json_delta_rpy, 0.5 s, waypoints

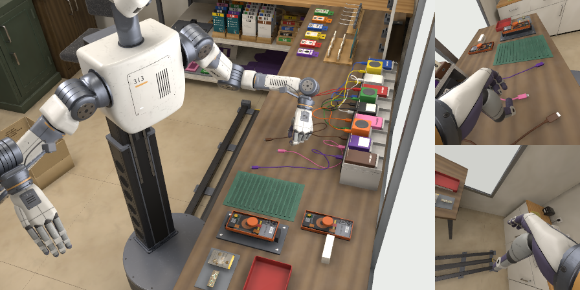R 360 -479 371, 0 0 -100, 100 0 0, 96, tips 15 -12 123, 21 106 124, 4 106 125, -13 107 122, -28 104 102. L 319 450 54, -23 -26 -94, -75 66 0, 11, tips 17 -28 106, 17 -66 107, 7 -43 74, -10 -40 66, -21 -39 60. Base. Camera 1174 -596 1237, -59 47 -66, 67 74 -6

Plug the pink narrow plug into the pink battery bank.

{"right": {"position": {"x": 0.3, "y": -0.7, "z": 1.2}, "thumb": {"thumb_x": -0.1, "thumb_y": 0.0, "thumb_z": 0.0}}, "left": {"position": {"x": 0.5, "y": -8.5, "z": -20.0}, "rotation": {"roll": -0.1, "pitch": 0.1, "yaw": -8.1}, "thumb": {"thumb_x": 0.1, "thumb_y": 0.1, "thumb_z": 0.0}, "index": {"index_x": -0.2, "index_y": -0.2, "index_z": -0.2}, "middle": {"middle_x": 0.0, "middle_y": -0.1, "middle_z": -0.6}, "ring": {"ring_x": 0.0, "ring_y": -0.2, "ring_z": -0.3}, "little": {"little_x": -0.7, "little_y": 0.1, "little_z": -0.5}}, "base": {"forward": 0.3, "left": -0.5, "turn_left": 0.0}}
